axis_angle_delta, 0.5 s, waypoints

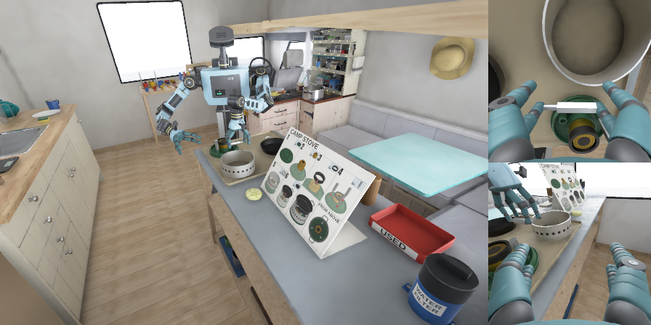R 571 -203 106, 63 72 -30, 74 -67 -4, 112, tips 19 -66 131, 19 66 131, -19 66 131, -19 -66 131. L 584 57 102, 8 -3 -100, 40 -91 6, 94, tips 19 55 131, 19 -56 131, -19 -47 132, -19 47 131. Base. Camera 1708 84 637, -86 0 -51, 4 100 -6

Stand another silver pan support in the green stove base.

right position: -7.9 7.2 9.2; rotation: -0.07 0.73 0.68 12.2; thumb: 0.0 0.0 0.0; index: 0.0 0.0 0.0; middle: 0.0 0.0 0.0; ring: 0.0 0.0 0.0
left position: -5.7 -4.5 5.4; rotation: -0.91 -0.18 -0.36 36.4; gripper: 9.4; index: 0.0 0.0 0.0; middle: 0.0 1.8 0.0; ring: 0.0 -1.8 0.0
base: 0.0 0.0 0.0
